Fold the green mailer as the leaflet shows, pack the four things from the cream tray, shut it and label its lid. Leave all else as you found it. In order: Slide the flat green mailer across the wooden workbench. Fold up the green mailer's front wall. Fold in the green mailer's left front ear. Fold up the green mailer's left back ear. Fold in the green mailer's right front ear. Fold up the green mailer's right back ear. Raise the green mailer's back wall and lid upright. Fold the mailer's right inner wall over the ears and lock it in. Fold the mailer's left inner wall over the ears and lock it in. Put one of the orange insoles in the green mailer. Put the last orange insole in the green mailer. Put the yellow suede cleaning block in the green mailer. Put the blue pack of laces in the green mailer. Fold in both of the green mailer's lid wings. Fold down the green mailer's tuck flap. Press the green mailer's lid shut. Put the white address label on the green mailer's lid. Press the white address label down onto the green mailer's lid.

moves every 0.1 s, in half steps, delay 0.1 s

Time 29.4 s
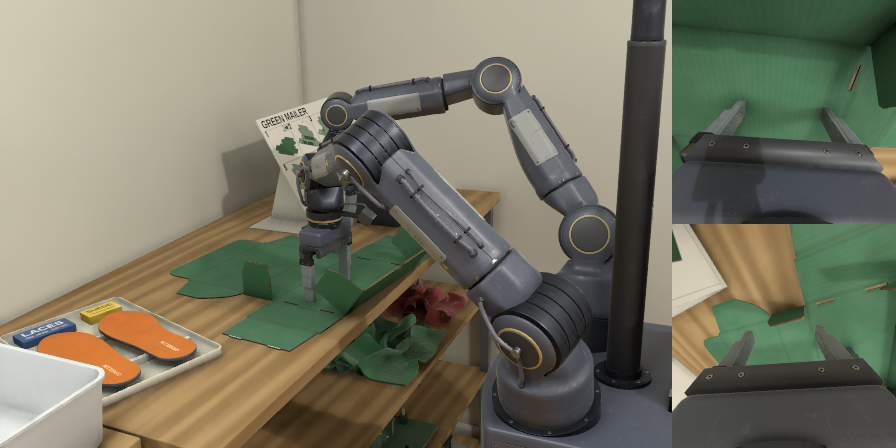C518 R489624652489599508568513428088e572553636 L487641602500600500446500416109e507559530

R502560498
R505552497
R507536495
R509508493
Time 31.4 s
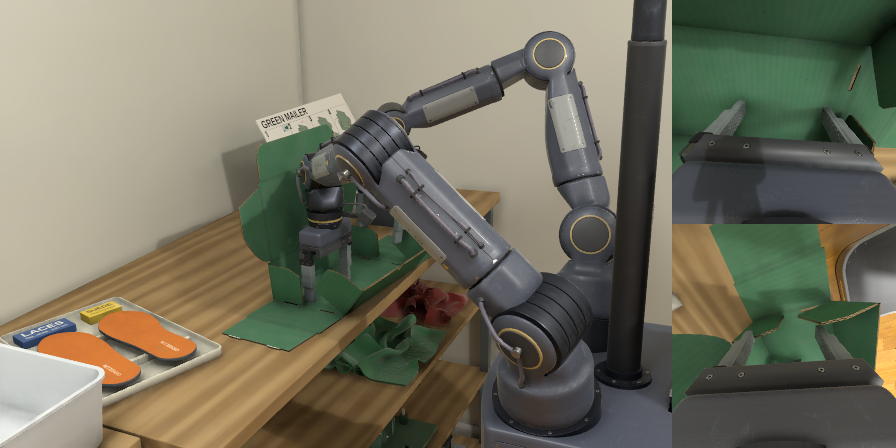C518 R513626637486599509568516428088e595541630 L487641602499600500446500416109e507559530

R509514495
hold
R502510498
hold
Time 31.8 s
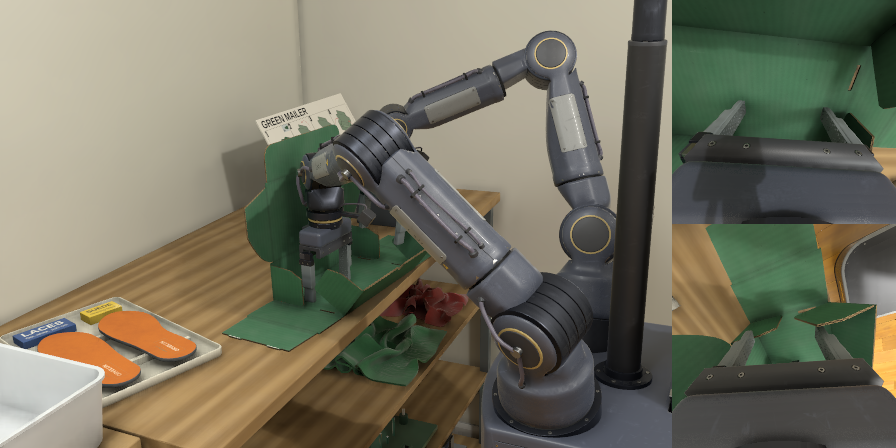C518 R514626636486599509568516428088e595541630 L487641602499600500446500416109e507559530

hold
L494482499500500500480
L490438501500500502461
L489402492508500513500
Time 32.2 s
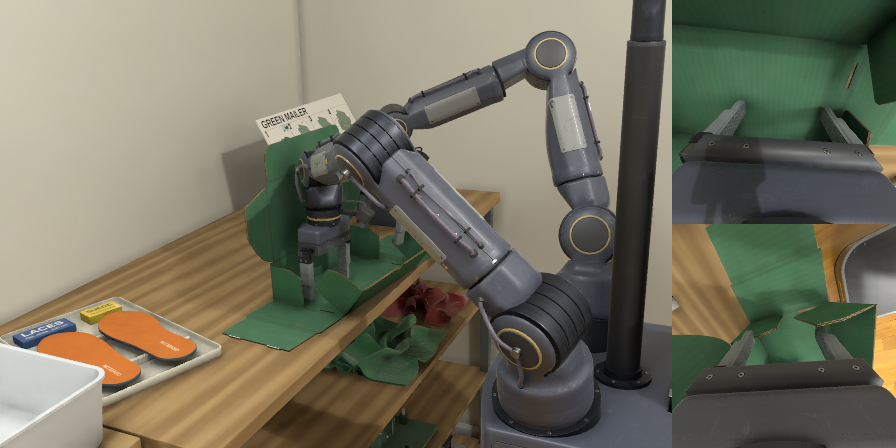C518 R514626636487599509568516428088e595541629 L486638602499600500446500416110e508559530

L488402472515500522460
L477422444520500529466
L470452425520500531500e543450395
L479492418520500533500e548460398
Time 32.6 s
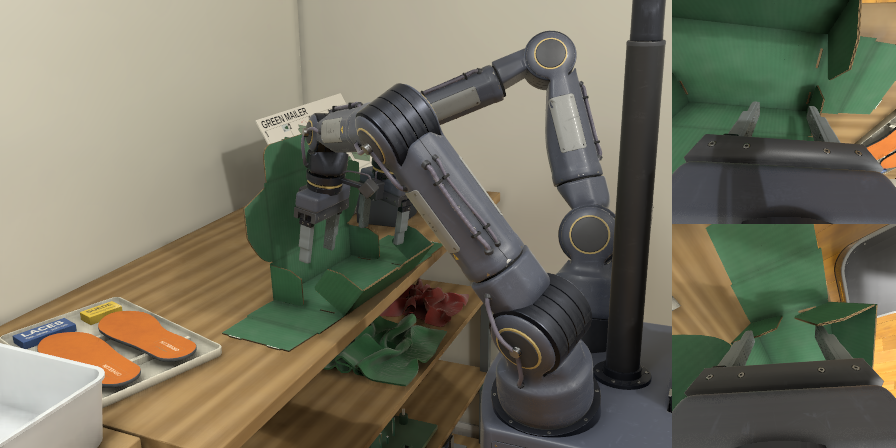C518 R514626636487599509568516428088e595541629 L482620594482598511446500416063e516548518

L496528425520500533500
L516554442518500529500
L529568462515500522500
L523572483508500513500
